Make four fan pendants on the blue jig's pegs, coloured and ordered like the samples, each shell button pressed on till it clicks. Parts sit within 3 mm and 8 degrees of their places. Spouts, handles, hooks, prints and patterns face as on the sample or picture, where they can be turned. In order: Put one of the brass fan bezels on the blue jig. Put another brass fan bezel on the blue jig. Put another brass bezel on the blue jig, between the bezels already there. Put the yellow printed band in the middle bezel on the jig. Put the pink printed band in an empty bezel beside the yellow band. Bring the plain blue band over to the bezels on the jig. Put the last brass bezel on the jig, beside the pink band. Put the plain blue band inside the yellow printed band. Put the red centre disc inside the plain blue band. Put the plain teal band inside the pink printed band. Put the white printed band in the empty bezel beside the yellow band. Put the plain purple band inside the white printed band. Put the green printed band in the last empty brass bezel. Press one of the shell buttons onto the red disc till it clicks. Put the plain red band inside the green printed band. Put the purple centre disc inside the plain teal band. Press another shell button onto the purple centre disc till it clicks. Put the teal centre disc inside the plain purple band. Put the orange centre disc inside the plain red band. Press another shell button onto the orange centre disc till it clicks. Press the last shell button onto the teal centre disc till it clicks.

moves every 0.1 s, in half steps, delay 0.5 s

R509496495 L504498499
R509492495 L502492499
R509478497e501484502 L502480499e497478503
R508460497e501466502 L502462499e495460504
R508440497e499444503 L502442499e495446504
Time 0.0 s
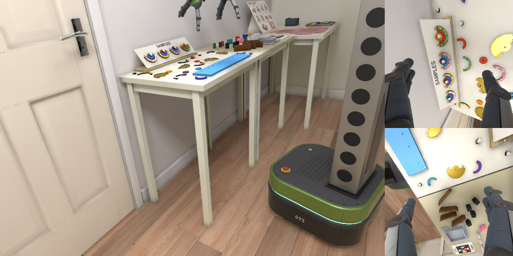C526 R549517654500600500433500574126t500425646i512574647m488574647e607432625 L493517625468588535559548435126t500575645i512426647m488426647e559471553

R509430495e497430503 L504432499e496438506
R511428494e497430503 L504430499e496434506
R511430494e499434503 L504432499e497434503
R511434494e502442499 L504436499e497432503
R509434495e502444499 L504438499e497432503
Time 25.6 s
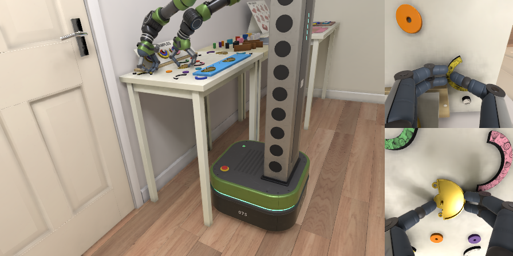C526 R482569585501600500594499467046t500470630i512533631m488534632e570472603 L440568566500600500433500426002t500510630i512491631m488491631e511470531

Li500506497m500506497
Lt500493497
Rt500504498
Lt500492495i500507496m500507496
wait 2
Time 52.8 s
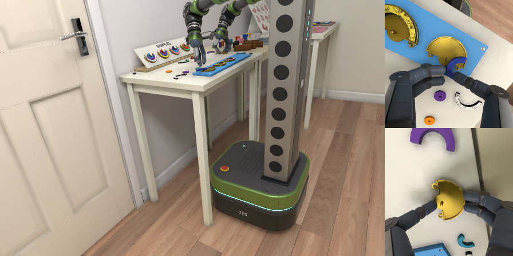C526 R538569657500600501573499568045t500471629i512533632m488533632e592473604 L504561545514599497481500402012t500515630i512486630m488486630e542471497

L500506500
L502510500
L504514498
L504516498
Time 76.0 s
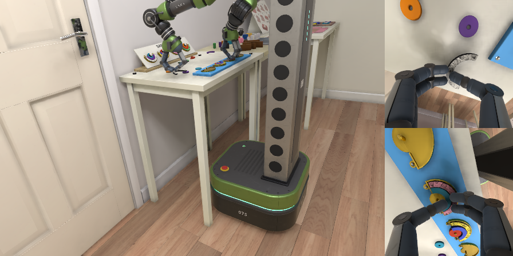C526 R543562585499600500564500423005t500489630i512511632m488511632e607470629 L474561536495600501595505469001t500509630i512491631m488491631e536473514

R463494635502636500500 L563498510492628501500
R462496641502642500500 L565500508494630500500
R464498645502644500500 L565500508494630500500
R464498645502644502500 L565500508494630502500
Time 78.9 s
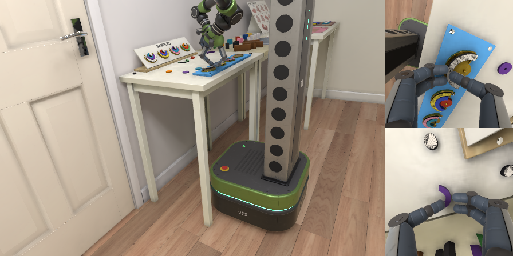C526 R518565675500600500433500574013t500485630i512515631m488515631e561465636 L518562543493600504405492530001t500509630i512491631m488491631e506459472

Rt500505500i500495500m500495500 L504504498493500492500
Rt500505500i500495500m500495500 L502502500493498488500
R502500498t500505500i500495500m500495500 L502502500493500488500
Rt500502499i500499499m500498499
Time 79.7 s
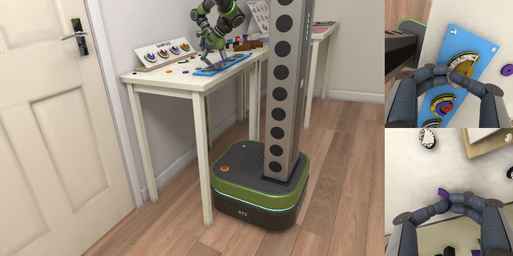C526 R518568675500600500433500574003t500490630i512510631m488510631e558463639 L518565543492600503405491530001t500509630i512491631m488491631e506461474

hold
Rt500507496i500493497m500494497
R504498500 Lt500491494i500507496m500507496
R502490500500500502500 Lt500497498i500503499m500502499
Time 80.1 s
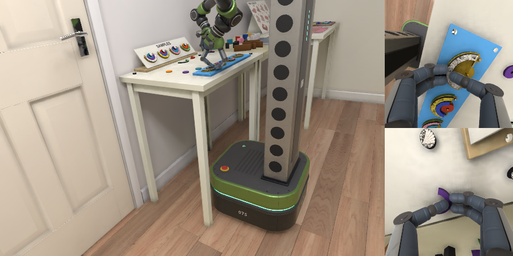C526 R518568674501600500433500574002t500491629i512510631m488510631e557463639 L519565543495600501405495530001t500509630i512491632m488491631e510460472

R502476498t500509495i500492496m500492496 L500500500t500501500i500499500m500499500
R502462494502498504500 L502492498t500502500i500498500m500498500
R501452486502490504500 L500484498t500501500i500499500m500499500
R504450464504474504500t500510493i500491495m500492495 L498472498500498500500t500504500i500497500m500497500
R502452442504454504500 L490466501502494500500t500511500i500490500m500489500
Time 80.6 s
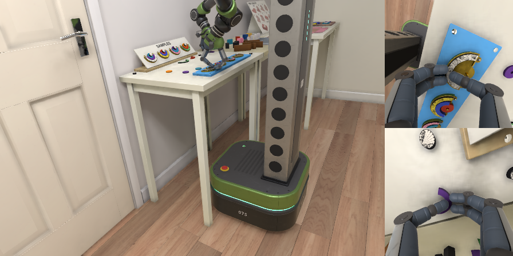C526 R518568674500600500433500574002t500491629i512510631m488510631e558463639 L518565543495600501405495530001t500509630i512491632m488491631e510460472

R502462412506430504500t500511492m500491495 L470464502502488498500t500511500i500490499m500490499
R500472390506412504500 L448468504504480498500
R500484386504408502500 L430474505504474498500
R501490394504416502500 L420482507506472498500m500499500
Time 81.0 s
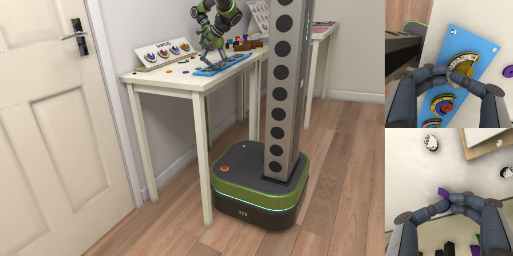C526 R518563674499600501432499573001t500491630i512509631m488509631e562466635 L518564543495600501405495530003t500510630i512489632m488489631e510460472

R502496406502424500500 L416488508504470498500
R500500414502430500500 L412492510506470498500
R500500406502424498500 L399494511506464498500
R499500392502412496500 L379496512506458498500
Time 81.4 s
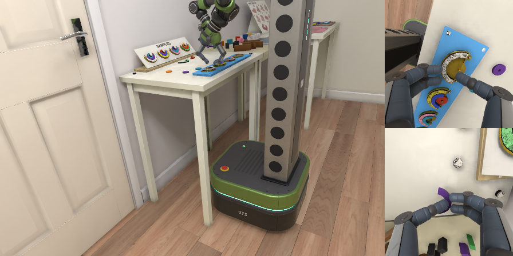C526 R517557663496600503412495548001t500491630i512509631m488509631e570471623 L515559543497600501403496525023t500521630i512480631m488480631e519458466

R497500376504398496500 L357496516506450496500
R498500358504386496500 L339498521506444494500
R499500346504376496500 L325498526507438491500
R499500338506368498500 L318498531507434489500
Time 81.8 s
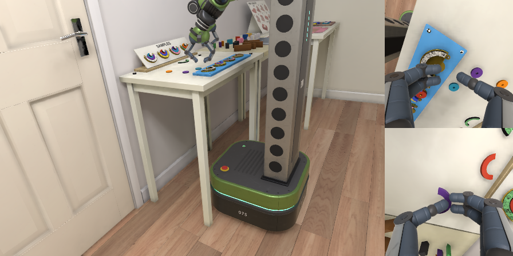C526 R517556647495600503400495506001t500491630i512509631m488509631e578473614 L502557545499600503400498510025t500522630i512479631m488479630e545460470

R501500334506366498500 L314498537505434490500
R498500332506364498500 L317500545505434488500
R500500332506364498500 L319506553505434488500
R498500332506364498500 L328514558503436488500
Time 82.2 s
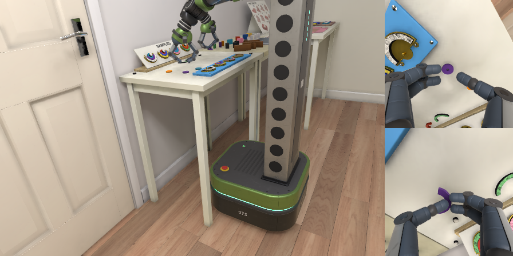C526 R517556629496600502410497456001t500491630i512509631m488509631e585474610 L482556548500600507401501485025t500522630i512479631m488479630e555466490

R500500332506364500500 L342522561503440488500
R498502330506366500500 L368528557501448490500
R500504332508366499500 L397530547501460492500
R501510336508370497500 L434526533502474494500
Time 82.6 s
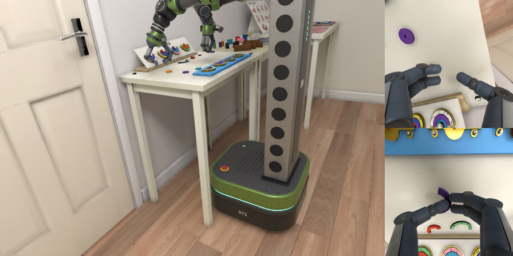C526 R516556603496600503461501408001t500491630i512509631m488509631e590474610 L454557553503599511413508452025t500522630i512479631m488479630e537473512

R501514346508376497500 L465520518500484496500
R501518368506394498500 L487512509
R501520394504416500500 L496506504500496500500
R501518430502444500500
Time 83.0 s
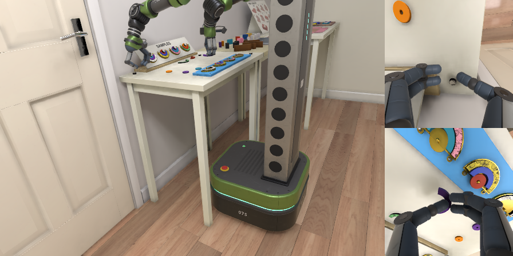C526 R516556577495600504532506405001t500491630i512509631m488509631e589474609 L428560563506599515434515427025t500522630i512479631m488479630e507470529

R499514458500468500500
hold
hold
hold
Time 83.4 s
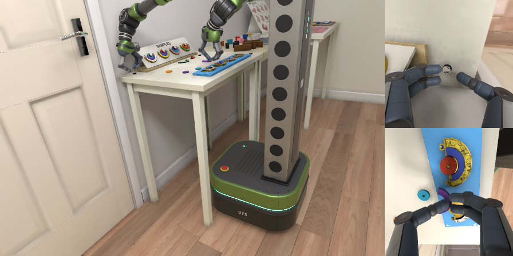C526 R515558553493600505584509447001t500491630i512509631m488509631e585473604 L419564567507598516444518419025t500522630i512479631m488479630e492463537

hold
hold
hold
L504496500
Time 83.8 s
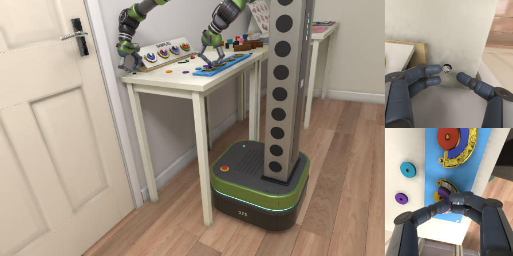C526 R515561544492600505595509469001t500491630i512509631m488509631e583473601 L419565567507598516444518419025t500522630i512479631m488479630e491463537

hold
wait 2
R502504502500498500500 L504504502
R504510502m500492496 L504510502
R504514502 L504514502
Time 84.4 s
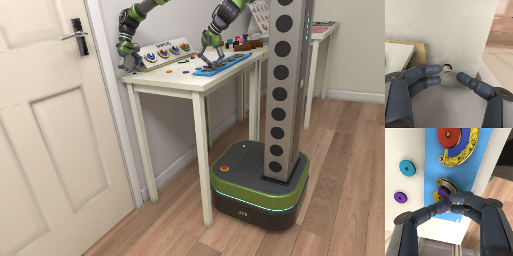C526 R515561544492600504595509469001t500491630i512509631m488509631e583473600 L419565567507598516444518419025t500522630i512479631m488479630e491463537

R504512502 L502514500
R504508500 L502512500
R506504498498500498500 L500508500t500496500i500504500m500504500
R506504498496500494500 L502504500t500495500i500505500m500505500
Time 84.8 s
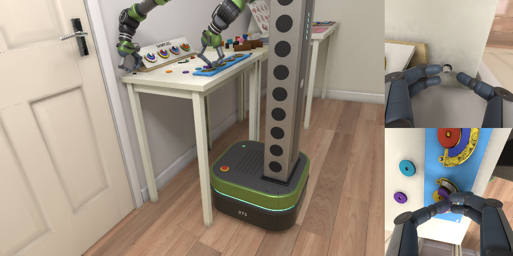C526 R515561544492600504595509470001t500491630i512509631m488509631e583473601 L419565567507598516444518419025t500522630i512479631m488479630e491463537

R504506498493500490500 Lt500495500i500505500m500505500
R502506500493500490500 Lt500495500i500505500m500505500
R500504500493500490500 Lt500495500i500505500m500505500
R502502502495500492500 Lt500495500i500505500m500505500
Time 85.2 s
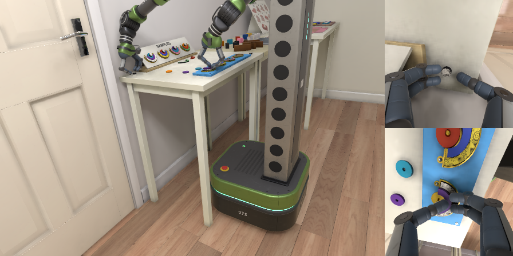C526 R515563544492600504595509470001t500491630i512509631m488509631e582473600 L419567567507598516444518419025t500522630i512479631m488479630e489462538

Lt500495500i500505500m500505500
R502500502 Lt500495500i500505500m500505500
Lt500501500i500505500m500505500
Li500505500m500505500
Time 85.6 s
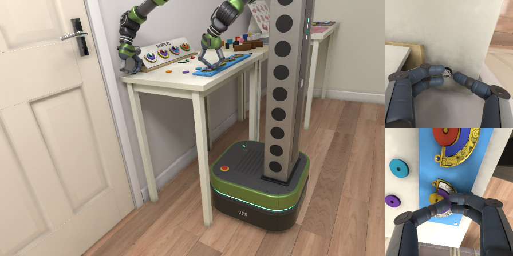C526 R516564544497600501595503470001t500491630i512509631m488509631e582473600 L419568567507598516444518419013t500515630i512485631m488485631e488461538

Lt500498499i500501499m500501500
Lt500492496i500503497m500502498
R502500500 Lt500489494i500505496m500504497
Lt500490494i500506497m500505497
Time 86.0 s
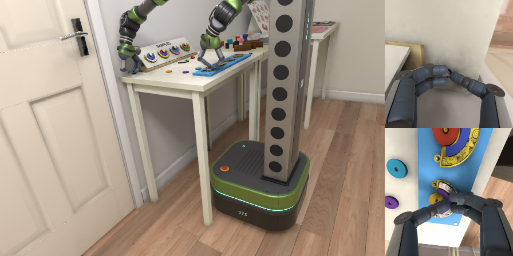C526 R516564544500600500595500470001t500491630i512509631m488509631e582473600 L419568567507598516444518419001t500510630i512491631m488491630e488461538

Li500505498m500505498
hold
Rt500506496i500495497m500496498 L502492500t500495497i500505498
Rt500501500i500499500m500499500 L502482500m500504498
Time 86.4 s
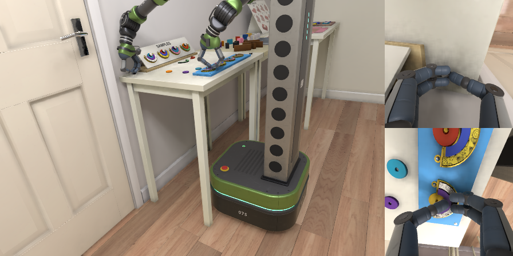C526 R516564544500600500595500470001t500491630i512509631m488509631e582473600 L419568567507598516444518419000t500507628i512495629m488495629e488461538

R502496500t500498500i500502500m500502500 L504468500t500494497
R502488500t500497500i500503500m500503500 L504456500t500496499i500503499m500503499
R502478504t500498500i500501500m500501500 L506448500t500499501i500500501m500501501
R501470508t500495500i500504500m500504500 L510450499500498500500t500501502i500499501m500499501
R492466525500504500500i500503499m500503499 L528456498498492500500t500501501
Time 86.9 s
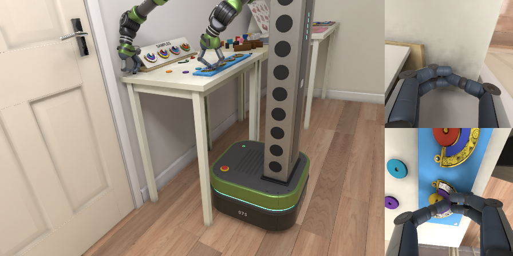C526 R516564544500600500595500470001t500491630i512509631m488509631e582473600 L419567567507598516444518419000t500503626i512497628m488497628e489461538

R481466547500506500500 L554466494496482498500i500501500m500501500
R466472583500512500500 L590478490494468496500t500499500
R450478616500516500500 L627488487492454497500
R438486647500520500500 L657494485490442495500t500499500
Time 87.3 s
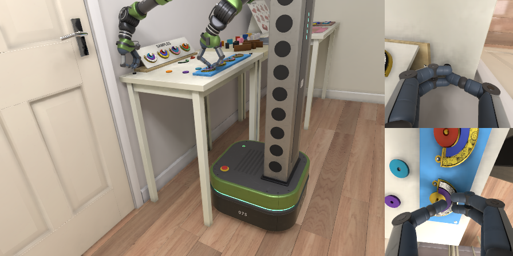C526 R516562544500600500595500470006t500488630i512511632m488511631e582473601 L420561567507598516444517419000t500504628i512496630m488496630e493464536

R431490665500522500500 L680498488490434495500
R428498675502524502500 L690498489490430497500
R424502680502524502500 L694500493492428497500
R424512680502524502500 L696500495494428498500
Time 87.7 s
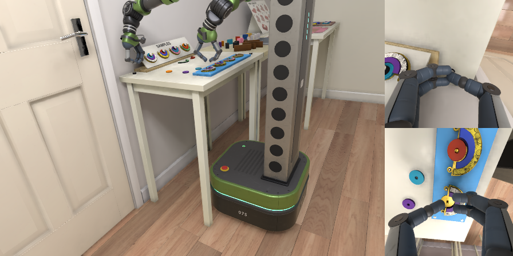C526 R512557552500600499594500466012t500485630i512514631m488514631e585473605 L428556566506599515453516413000t500505629i512496630m488495630e501468533

R426520675502522502500 L696500499496428498500
R433528659502520502500 L696502501498428498500
R443534634504518502500 L697504505500428496500
R459534601502514500500 L693506507498428494500
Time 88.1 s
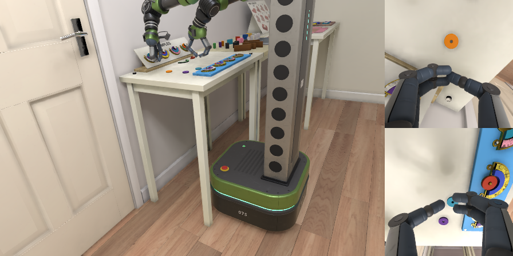C526 R501556577500600499590499456013t500485630i512514631m488514631e588474609 L455556565503599512486512402000t500504629i512496631m488495631e518473525

R474530564 L689510509495430492500
R486522535 L671514508493436490500
R495514516502502502500 L645518508491446491500
L609518507489458493500
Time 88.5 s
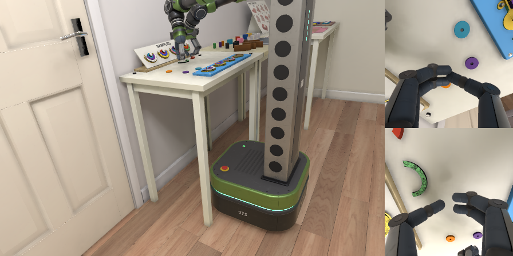C526 R490559603500600499584499445013t500485630i512514631m488514631e585474608 L485556565498599510524510404000t500504629i512496631m488495631e532474513

L573518507489472493500
L542514505492484495500
hold
hold
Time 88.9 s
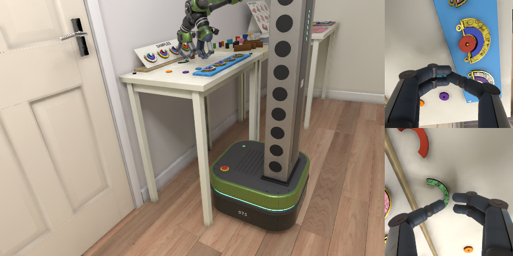C526 R485564614501600499581499441013t500485630i512514631m488514631e578473609 L513558566497600507557507418000t500504629i512496631m488495631e536472502

hold
R502498498
hold
hold
